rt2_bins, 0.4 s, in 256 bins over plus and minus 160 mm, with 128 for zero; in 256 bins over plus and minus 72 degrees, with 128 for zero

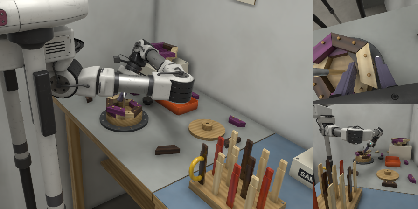R 524 154 939, -58 -1 -82, 0 100 -1, 37. Base. Camera -135 -939 1587, 55 69 -47, 80 -60 5

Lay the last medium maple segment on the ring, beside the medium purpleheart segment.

0 125 159 153 128 114 129 169 128 128 128
